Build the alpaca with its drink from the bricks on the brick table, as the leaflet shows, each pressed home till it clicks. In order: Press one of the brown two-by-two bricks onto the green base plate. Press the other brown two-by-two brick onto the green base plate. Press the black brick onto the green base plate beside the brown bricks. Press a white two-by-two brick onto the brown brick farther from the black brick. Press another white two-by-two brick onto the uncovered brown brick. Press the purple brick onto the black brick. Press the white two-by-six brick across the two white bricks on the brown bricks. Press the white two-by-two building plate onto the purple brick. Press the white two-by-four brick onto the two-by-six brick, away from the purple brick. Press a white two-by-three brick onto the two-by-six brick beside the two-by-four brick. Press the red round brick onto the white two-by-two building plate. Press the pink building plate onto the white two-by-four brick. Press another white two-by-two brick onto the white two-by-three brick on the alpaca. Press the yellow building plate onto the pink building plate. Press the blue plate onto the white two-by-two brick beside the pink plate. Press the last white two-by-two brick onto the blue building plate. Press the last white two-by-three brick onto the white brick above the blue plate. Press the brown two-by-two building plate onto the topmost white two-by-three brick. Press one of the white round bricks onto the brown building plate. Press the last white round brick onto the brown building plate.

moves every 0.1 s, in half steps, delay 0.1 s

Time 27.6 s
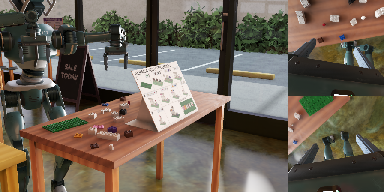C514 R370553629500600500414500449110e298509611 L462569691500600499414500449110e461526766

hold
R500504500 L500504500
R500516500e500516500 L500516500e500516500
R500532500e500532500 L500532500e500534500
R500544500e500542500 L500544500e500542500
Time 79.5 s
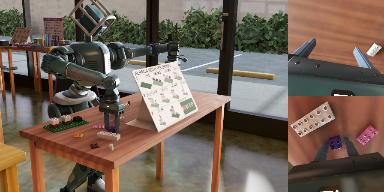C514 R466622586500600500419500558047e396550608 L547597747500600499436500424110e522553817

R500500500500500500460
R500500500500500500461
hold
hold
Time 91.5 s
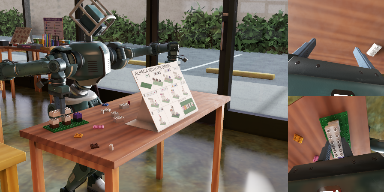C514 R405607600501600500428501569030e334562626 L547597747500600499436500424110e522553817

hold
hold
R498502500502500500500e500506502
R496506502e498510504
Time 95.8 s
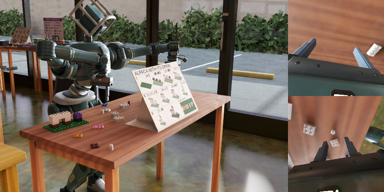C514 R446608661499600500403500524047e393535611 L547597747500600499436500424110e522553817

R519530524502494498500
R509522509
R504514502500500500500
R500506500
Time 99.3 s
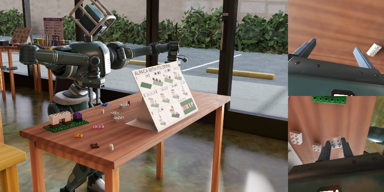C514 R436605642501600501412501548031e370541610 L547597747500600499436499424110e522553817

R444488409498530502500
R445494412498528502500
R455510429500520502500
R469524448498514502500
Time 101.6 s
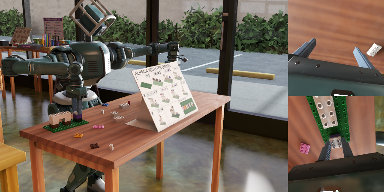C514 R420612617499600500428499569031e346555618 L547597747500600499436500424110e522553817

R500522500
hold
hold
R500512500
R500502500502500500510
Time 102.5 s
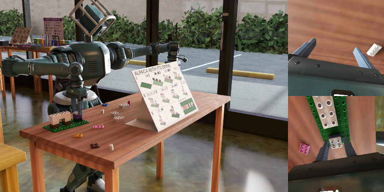C514 R420612617499600501428499569041e346555618 L547597747500600499436500424110e522553817

R500500500
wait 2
R500490502 L492500503
R505478507500498500500 L481500510
R523474525500492500500 L464500518
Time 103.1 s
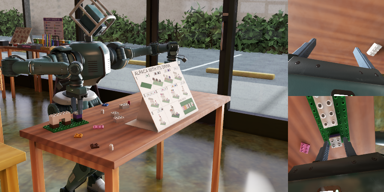C514 R420611618499600500428499569041e346555618 L546597748500600499436500424110e522553818

R541478545500484500500e547464479 L449500525
R558482563500478500500e569452473 L434500531
R566488574500472500507e585444473 L424500536
R568494578500468500500 L430502535502500502500
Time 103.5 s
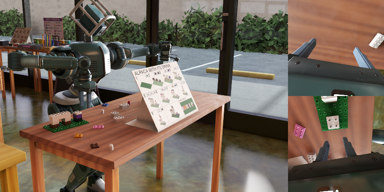C514 R430606629499600500419499559041e355548613 L533597753501600499436500424110e516556824

R570494578500468498500 L441500528
R570498578500466498500 L458500520
R568498576500464500500 L475500511
R565500571502464500500e606470508 L489500505
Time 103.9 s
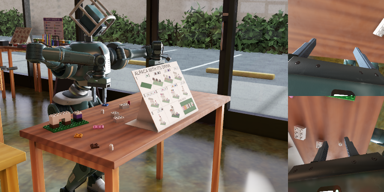C514 R445605646499600499407499536048e378538610 L522597759500600500436500424110e510560831

R563500569502464498500
R563500569500464498500
R561500569500464498500
R561502567500464498500
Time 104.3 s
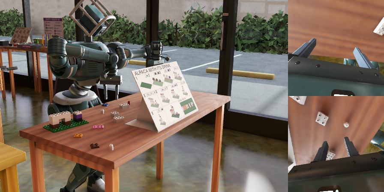C514 R459605662499600499400499509048e402533613 L521597759500600500436500424110e509560831

R561502567500466500500e590494538
R561502567500466500500e586496544
R561502569502464498500e580504545
R563502569502464498500e577508549
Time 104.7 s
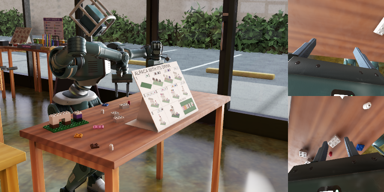C514 R472606677499600499402499482048e422532622 L521597759500600500436500424110e509560831

R565504571500464500500e576508557
R566506574500464500500
R566506576500466498500
R568506578500466498500
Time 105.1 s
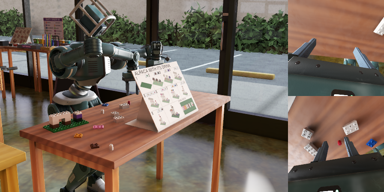C514 R486607694499600500410499456048e439534634 L521597759500600500436500424110e509560831

R568508576500468498500
R565514569500474498500
R560516563500478498500
R543518547500482498500
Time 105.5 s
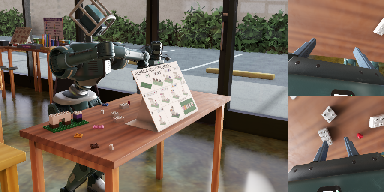C514 R501609710500600500423500437048e453540651 L521597759500600500436500424110e509560831

R527520529500490498500
R513518511500496498500
R506514503500498500500
hold
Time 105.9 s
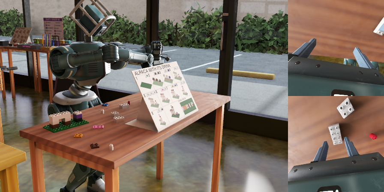C514 R506613716500600500427500431048e458544660 L521597759500600500436500424110e509560831

hold
hold
hold
R498508498
R496518498
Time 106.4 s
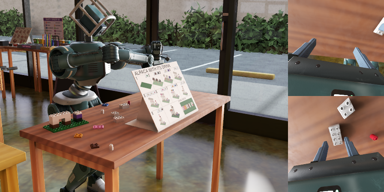C514 R506613716500600500428500431048e458545660 L521597759500600500436500424110e509560831

R496528498
R498530498500500498500
R500526498
R500520498
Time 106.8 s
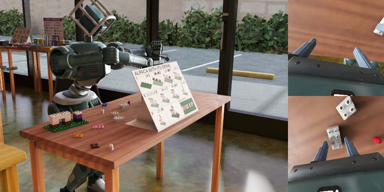C514 R505619715501600500428500431048e458547659 L521597759500600500436500424110e509560831

R500512500
R500508500
hold
hold
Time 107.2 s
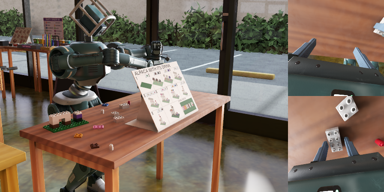C514 R505622715501600500428501431048e458549659 L521597759500600500436500424110e509560831

R500500500500500500460
R500500500500500500460
R500500500500500500460
R500500500500500500466
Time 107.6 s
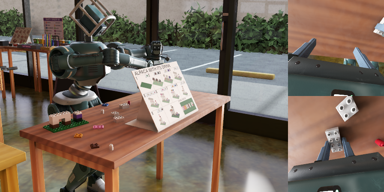C514 R505622715501600500428501431031e458549659 L521597759500600500436500424110e509560831

hold
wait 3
R500488500
R496474498500502500500
R480460480500508500500
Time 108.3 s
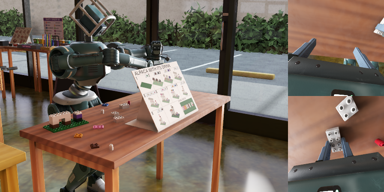C514 R505621715501600500428501431030e458548659 L521597759500600500436500424110e509560831

R462452458500514500500e471456453
R444456440500520502500
R433464428500524502500
R430472422502526502500
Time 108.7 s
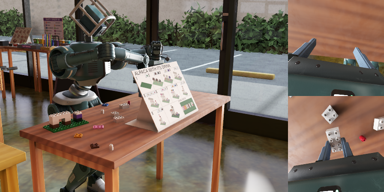C514 R498612707501600500421500439030e452540649 L521597759500600500436500424110e509560831

R428476422502526502500
R426480421500528502500
R426482420498532500500e417474433
R426484420500532500500e410476440
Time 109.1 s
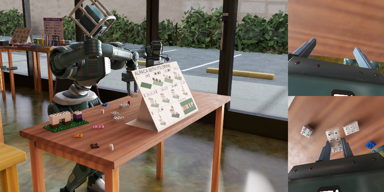C514 R482606689501600500410501456030e437535631 L521597759500600500436500424110e509560831

R427486418500532502500
R427488418500534502500
R426488420500536502500
R426488420500536502500
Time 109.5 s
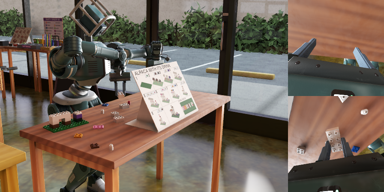C514 R466603671501600500402501480030e415531618 L521597759500600500436500424110e509560831

R427488418500534502500
R427490418500534502500e378514479
R424492419500536502500e378518491
R424490419500536502500e377528499
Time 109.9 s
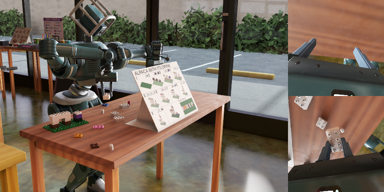C514 R450600653501600500400501506030e389534611 L521597759500600500436500424110e509560831

R427490418500534502500
R427492418500532502500
R427494418498532502500
R425494415498532502500
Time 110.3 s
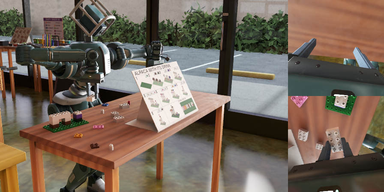C514 R434598636500600501405500532030e363543612 L521597759500600500436500424110e509560831

R427494416500530500500
R425494415500530500500
R425496415500528502500
R425498415500526502500
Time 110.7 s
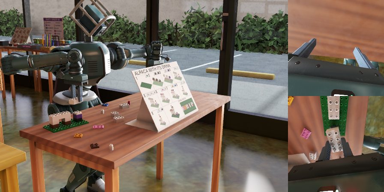C514 R418597617501600500416501554030e344555619 L521597759500600500436500424110e509560831

R428504420498522502500
R439512433498518502500
R454520447500514502500
R475522469
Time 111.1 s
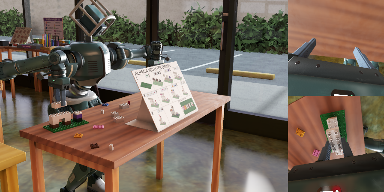C514 R403598601501600500426500567030e335562625 L521597759500600500436500424110e509560831

R491520489
R500514498
Re502510502
hold
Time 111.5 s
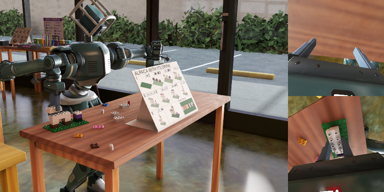C514 R400602597500600500428500569030e333563627 L521597759500600500436500424110e509560831

R500498500
hold
hold
R498506496498502502500
R495512491
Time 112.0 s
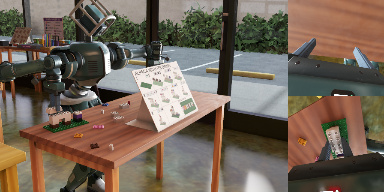C514 R400602597500600500428500569030e333564627 L521597759500600500436500424110e509560831

R497512494
R498510498
R500508500
R500506500
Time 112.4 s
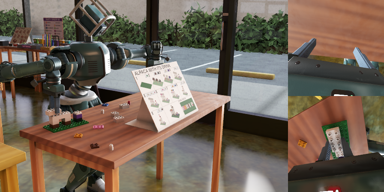C514 R400604596499600499429500570030e333564627 L521597759500600500436500424110e509560831

R500506500
R500508500
R500514500
R500522500
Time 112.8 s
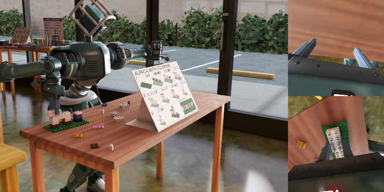C514 R400605596499600499429500570030e333565627 L521597759500600500436500424110e509560831

R500526500
R500528500
hold
hold
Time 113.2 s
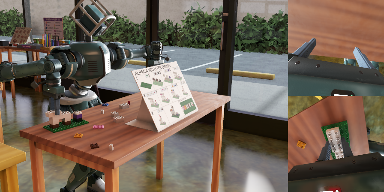C514 R400606596499600499428500570030e333564627 L521597760500600500436499424110e509560831

R500516500
R500504500500500500510
R500502500
R500498500
hold
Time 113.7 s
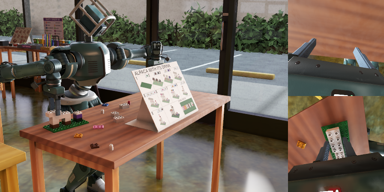C514 R400606596499600499428500570040e333565627 L521597759500600500436500424110e509560831

hold
hold
R500488500
R502474502
